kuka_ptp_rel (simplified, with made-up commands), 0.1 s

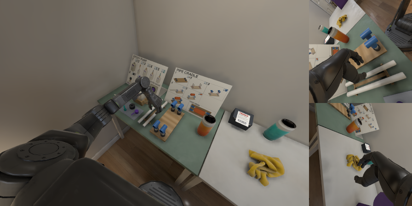R joints -49 38 55 133 75 -63 -44, 250 -442 215, 25 -22 -94, 82 56 9, 35, tips 15 22 124, 24 71 125, 7 71 125, -10 40 66, -21 39 60. L joints 44 34 -35 70 75 -88 -83, 507 254 115, 12 12 -99, 12 98 13, 32, tips 15 -23 124, 24 -70 125, 7 -71 125, -10 -40 66, -22 -39 60. Torso joints 386. Base. Head 26 46. Camera 63 34 700, 63 30 -72, 44 -90 0

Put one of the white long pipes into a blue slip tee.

L: PTP_REL {A1 1.41, A2 -1.73, A3 -1.10, A4 -5.24, A5 -0.76, A6 -0.23, A7 -3.24}
L: GRIP(32.3)
